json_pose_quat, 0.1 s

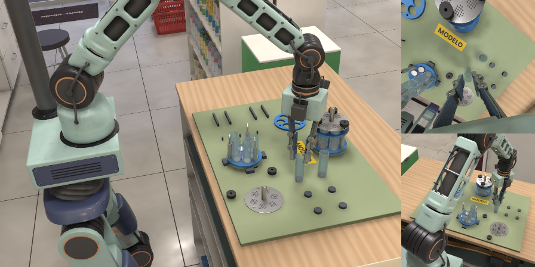R 548 -140 103, 0 0 -100, 76 -65 -1, 24. Base. Camera 148 -1032 832, 13 82 -56, 98 -20 -7
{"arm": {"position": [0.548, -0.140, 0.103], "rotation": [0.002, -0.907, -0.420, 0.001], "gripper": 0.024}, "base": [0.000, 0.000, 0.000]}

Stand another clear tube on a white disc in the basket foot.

{"arm": {"position": [0.543, -0.134, 0.123], "gripper": 0.014}}
